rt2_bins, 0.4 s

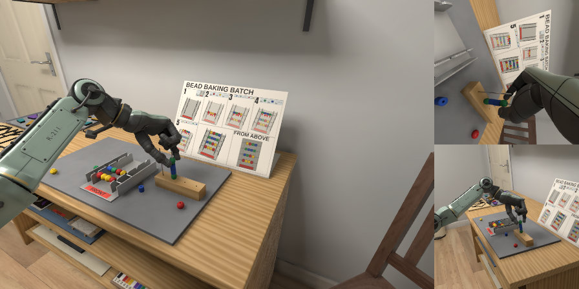R 594 -133 878, -11 -63 -77, 99 -17 0, 10, tips 20 35 149, 21 77 151, 8 53 89, -13 48 79. Base. Camera 90 -430 1208, 85 27 -45, 30 -95 1

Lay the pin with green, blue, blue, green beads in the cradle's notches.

0 128 128 128 128 128 128 255 128 128 127 128 126 127 128 128 128 128 128 128 128 128 128
